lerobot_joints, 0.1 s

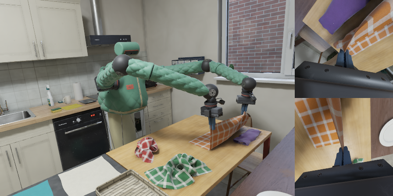R joints 109 15 -125 76 -66 64 -38, 934 -13 272, 7 0 -100, 100 0 7, 2. L joints 100 41 -112 73 105 -84 -24, 928 377 255, -14 1 -99, -78 -62 10, 3. Torso joints 691. Base. Camera 1498 -898 707, -77 60 -23, 63 78 -8
{"right_j1.pos": 109.4, "right_j2.pos": 14.8, "right_j3.pos": -125.3, "right_j4.pos": 76.2, "right_j5.pos": -66.3, "right_j6.pos": 64.1, "right_j7.pos": -38.5, "right_grip.pos": 2, "left_j1.pos": 100.2, "left_j2.pos": 41.5, "left_j3.pos": -112.2, "left_j4.pos": 72.7, "left_j5.pos": 105.1, "left_j6.pos": -84.4, "left_j7.pos": -23.8, "left_grip.pos": 3, "t1.pos": 691.5, "forward.pos": 0.0, "left.pos": 0.0, "turn_left.pos": 0.0}

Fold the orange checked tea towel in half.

{"right_j1.pos": 111.4, "right_j2.pos": 15.9, "right_j3.pos": -127.0, "right_j4.pos": 82.3, "right_j5.pos": -70.3, "right_j6.pos": 59.8, "right_j7.pos": -33.1, "right_grip.pos": 1, "left_j1.pos": 100.4, "left_j2.pos": 44.0, "left_j3.pos": -112.0, "left_j4.pos": 77.4, "left_j5.pos": 103.4, "left_j6.pos": -82.0, "left_j7.pos": -20.6, "left_grip.pos": 3, "t1.pos": 691.4, "forward.pos": 0.1, "left.pos": -0.2, "turn_left.pos": 0.0}
